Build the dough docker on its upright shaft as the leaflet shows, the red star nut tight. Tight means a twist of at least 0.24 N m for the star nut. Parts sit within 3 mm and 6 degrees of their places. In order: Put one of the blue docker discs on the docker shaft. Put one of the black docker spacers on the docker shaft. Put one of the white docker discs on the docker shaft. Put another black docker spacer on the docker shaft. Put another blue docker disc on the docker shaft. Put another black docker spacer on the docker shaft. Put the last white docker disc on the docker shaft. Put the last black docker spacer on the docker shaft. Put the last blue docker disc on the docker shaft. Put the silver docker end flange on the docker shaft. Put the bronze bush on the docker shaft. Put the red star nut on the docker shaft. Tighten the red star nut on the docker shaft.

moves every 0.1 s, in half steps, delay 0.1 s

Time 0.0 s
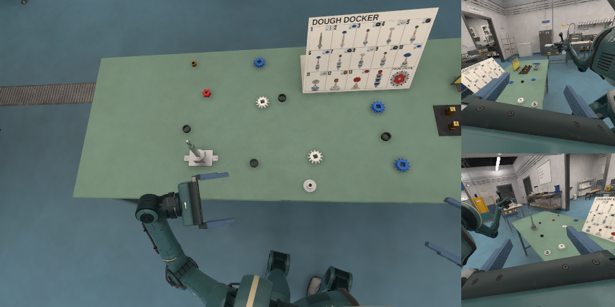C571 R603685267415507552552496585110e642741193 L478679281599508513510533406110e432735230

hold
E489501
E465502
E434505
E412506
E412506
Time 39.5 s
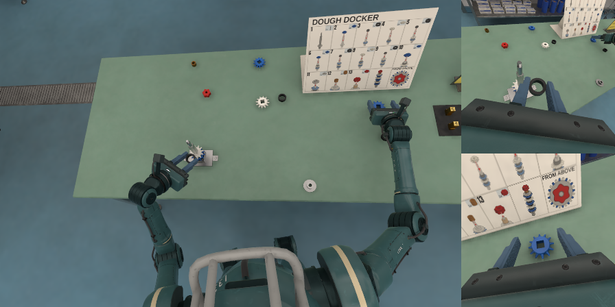C571 R617760385508555583600500491075e603724265 L437714323545558568583500444032e415744242

L467476523
hold
hold
hold
hold
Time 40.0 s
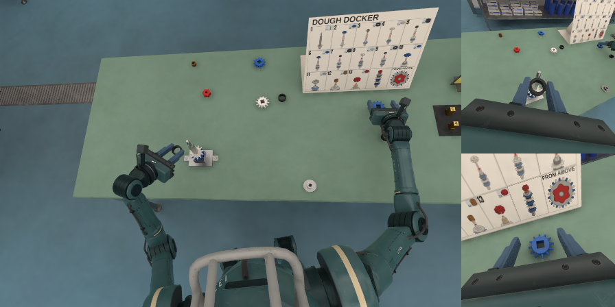C571 R617760385508555583600500491075e603724265 L429709327542558569585500448032e411739247

L514502520
L526502537e508490519
L529502546
L524506539
L515508526
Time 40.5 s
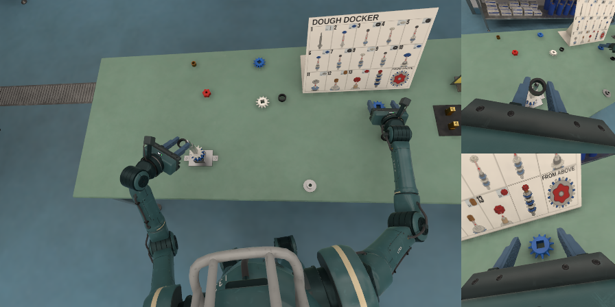C571 R617760385508555583600500491075e603724265 L434709334542559569585500448032e413737250

L511514513
L504528504
L502546500
L500558500
L500564500
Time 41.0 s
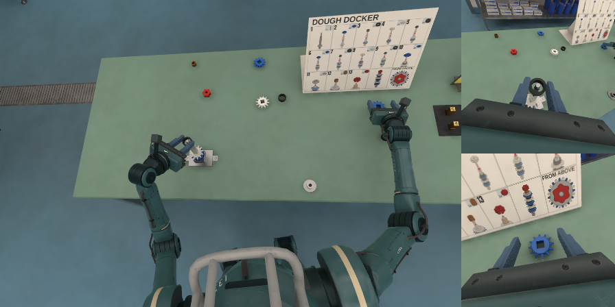C571 R617760385508555583600500491075e603724265 L436717337542559569585500448032e415739249

L500566498
R500502500 L500568498
R500514500 L500576498
R500528500 L500580498
R500532500 L500564498
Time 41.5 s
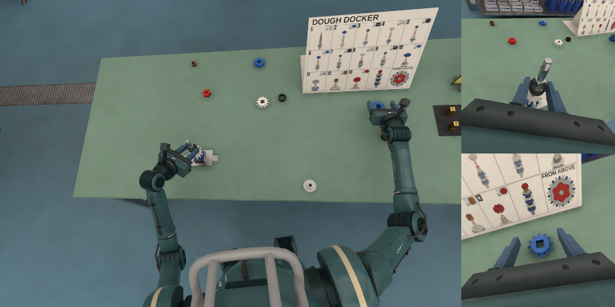C571 R617762385508555583600500491075e603724265 L436735337542559569585500448032e418746239

R500524500 L500540500e498508480
R500514500 L500518500
hold
hold
R500500500500500500460
R500500500500500500460
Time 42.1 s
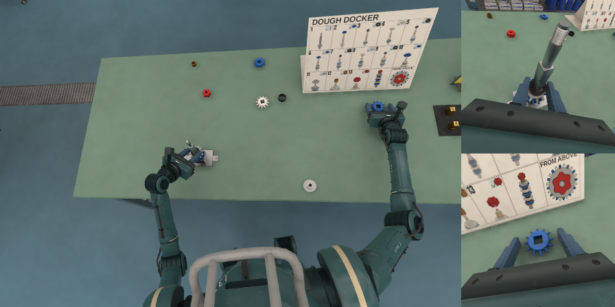C571 R617766385508555583600500491075e601725265 L436742337542558570585500448032e419749234

R500500500500500500460
R500500500500500500460
R500500500500500500460
R500500500500500500490
R500500500500500500490
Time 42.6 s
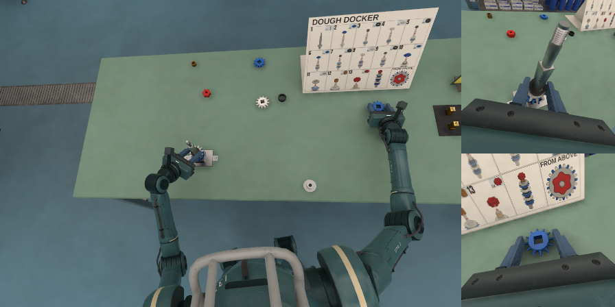C571 R617766385508555583600500491057e601725265 L436742337542558570585500448032e419749234

R500500500500500500490
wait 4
L500500500500500500516
hold
L500500500
hold
R496486500 L493492487
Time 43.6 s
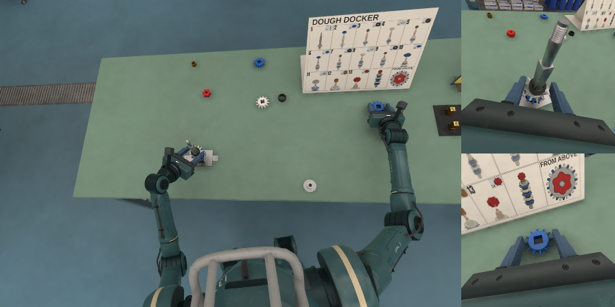C571 R617766385508555583600500491057e601725265 L436743337542558570585500448048e419749234

R488458497500498500500 L480478466
R460440494500490500500 L459468467500496500500
R423446487500478500500 L444468496500486500500
R397462484500472500500 L429478524502474498500
R387468481500470500500 L416490535504466498500
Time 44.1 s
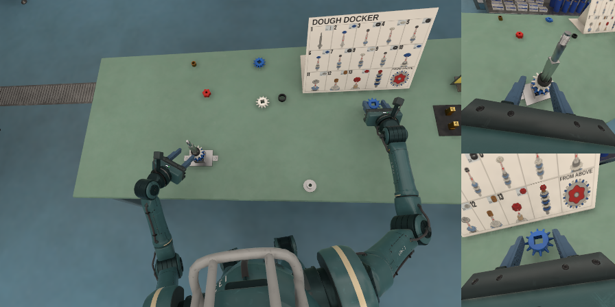C571 R606756383500555584600500501057e604723262 L427737333537558572589500454048e415749232

R383468481500468502500 L402498527504466498500
R383468481500468500500 L390500516504468500500
R385470481500468500500 L381500505504472500500e468492494
R386468479500468500500 L377502498502476500500e461490492
R386468479500468502500 L390500494502482498500
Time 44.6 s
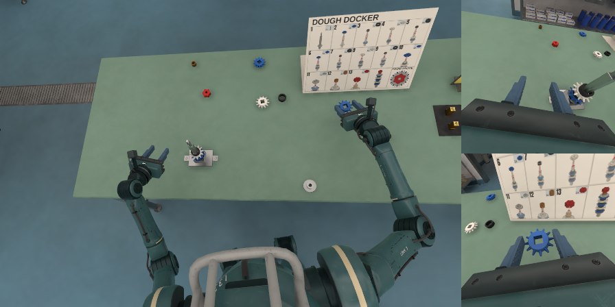C571 R576748379477555580596500528057e606722261 L399736338517555582598500480048e412747233

R386468479500468500500 L414500492502486500500
R388470479500468500500 L446500494
R388468479500470500500 L476502497500496500500
R388468479500470502500
R390468480500470500500
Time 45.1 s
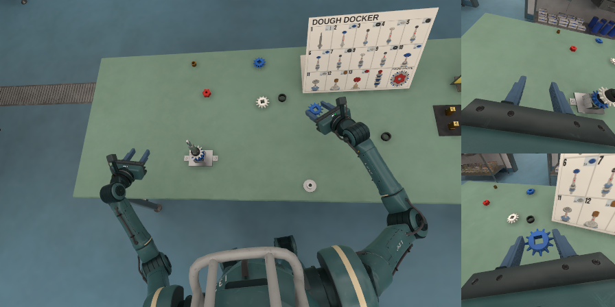C571 R546739373456555571585500553057e603723266 L384737337510555583599500488048e405745232

R390470478500468500500
R390470478500468500500 L500500500
R388468475500468502500
R390468476500470500500
R390468474500470500500
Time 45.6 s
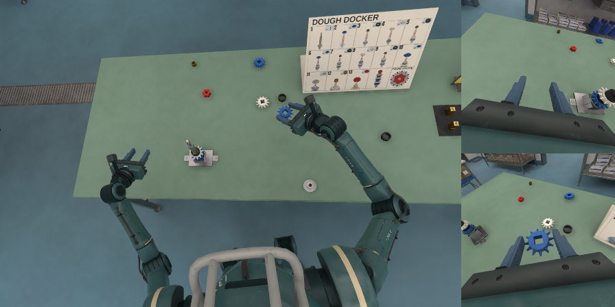C571 R517731367438555556567500575057e593724276 L384737337510555583599500488048e406745232

R392468472500470500500
R395470468500470502500
R395470464500470500500e438500535
R396468458500470500500
R396468456500470500500
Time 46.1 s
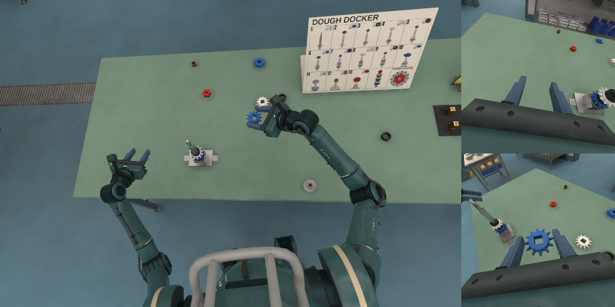C571 R489723359425555537544500590057e579723287 L384737337510555583599500488048e406745232

R399468452500470500500
R401468449500468502500
R404470445500468502500
R406470441500468500500
R416472442500472500500
